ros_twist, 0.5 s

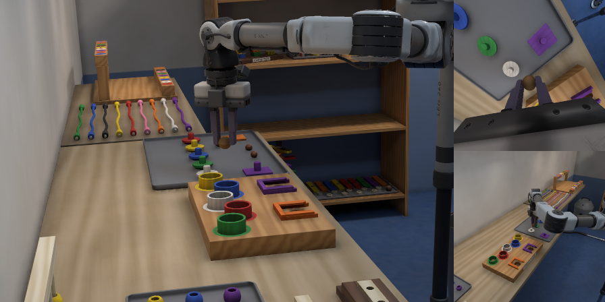R 698 14 98, 0 0 -100, -88 48 0, 25. Base. Camera 920 1574 481, -14 -96 -25, -99 15 -5

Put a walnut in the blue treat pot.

twist: {linear: {x: 0.036, y: 0.238, z: 0.021}, angular: {x: 0.00, y: -0.01, z: 0.57}}
gripper: {position: 0.019}
cmd_vel: {linear: {x: 0.000, y: 0.000}, angular: {z: 0.000}}
